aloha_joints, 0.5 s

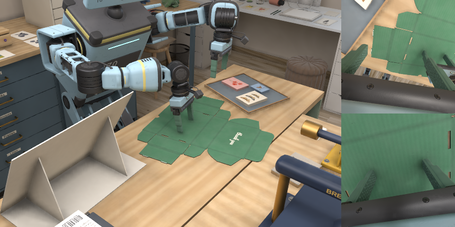R joints 122 17 -93 81 -95 82 -135, 596 -54 18, 18 3 -98, 32 -95 3, 90. L joints 135 26 -88 74 104 -98 69, 587 141 173, 3 -9 -100, 32 -94 10, 110. Torso joints 385. Base. Camera 1446 -962 808, -61 60 -52, 70 72 0
[2.360, 0.449, -1.537, 1.292, 1.823, -1.705, 1.204, 1.00, 2.121, 0.300, -1.628, 1.410, -1.665, 1.429, -2.351, 0.81, 0.385, 0.000, 0.000, 0.000]

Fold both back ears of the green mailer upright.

[2.292, 0.437, -1.553, 1.231, 1.766, -1.657, 1.126, 1.00, 2.132, 0.281, -1.625, 1.420, -1.660, 1.447, -2.324, 0.82, 0.385, 0.000, 0.000, 0.000]
